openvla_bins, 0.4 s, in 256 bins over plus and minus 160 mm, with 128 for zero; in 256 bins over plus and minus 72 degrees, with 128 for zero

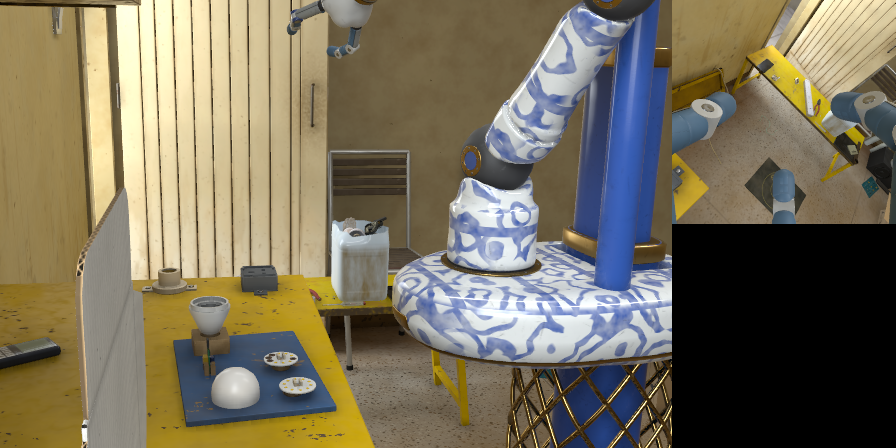R -33 -339 1340, -49 20 85, 84 -14 52, 74, tips 0 -46 147, 39 22 147, -39 22 147. Base. Camera 433, 1 -97 -23

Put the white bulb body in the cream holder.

114 129 121 124 125 128 134 128 128 128 128 128 128 128 128 128 128 128 128
